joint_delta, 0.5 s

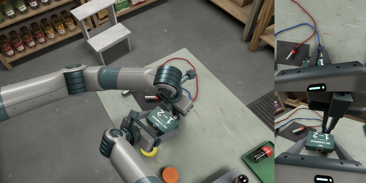R joints 72 4 -103 99 -164 78 95, 660 147 26, 77 21 -60, 26 -96 0, 110. L joints 61 20 -57 82 -131 99 63, 730 142 30, 19 3 -98, 28 -96 3, 17. Torso joints 701. Camera 474 -191 770, 19 56 -81, 88 -46 -12

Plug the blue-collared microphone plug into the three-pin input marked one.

R502501500487502482492490 L509492497465506491478483
